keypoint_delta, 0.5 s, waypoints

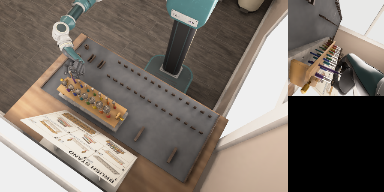R -272 930 454, -22 29 -93, 97 -2 -24, 0, tips 17 34 107, 19 53 108, 7 44 69, -10 41 61, -22 40 56. Base. Camera 1083, 5 92 38, 100 -6 0

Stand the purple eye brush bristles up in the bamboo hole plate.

R499531499t500502499i500498499m500500500r500500500l501499501 B500500500
